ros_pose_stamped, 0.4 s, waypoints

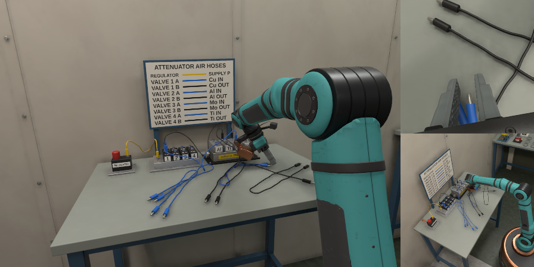R 703 -233 31, -26 -48 -84, -88 47 0, 21. Camera -80 308 380, 93 -27 -24, -29 -96 -4
pose: {position: {x: 0.7032, y: -0.2331, z: 0.0312}, orientation: {x: 0.493, y: -0.823, z: 0.146, w: 0.242}}
gripper: {position: 0.0207}

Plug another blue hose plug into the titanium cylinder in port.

pose: {position: {x: 0.7105, y: -0.2202, z: 0.0173}, orientation: {x: 0.491, y: -0.824, z: 0.145, w: 0.244}}
